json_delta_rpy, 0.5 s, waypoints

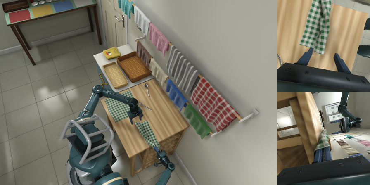R 486 -55 14, -12 99 -1, -2 0 100, 4. L 448 174 89, 1 -26 -96, -100 0 -1, 70. Base. Camera 72 -460 1510, 30 50 -81, 88 -48 3

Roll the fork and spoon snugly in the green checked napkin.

{"right": {"position": {"x": -3.5, "y": -5.3, "z": -5.2}, "rotation": {"roll": 0.0, "pitch": -0.1, "yaw": 2.0}}, "left": {"position": {"x": -0.3, "y": -0.1, "z": 0.0}, "rotation": {"roll": 0.1, "pitch": 0.3, "yaw": 0.0}}, "base": {"forward": 0.2, "left": 0.1, "turn_left": 0.0}}
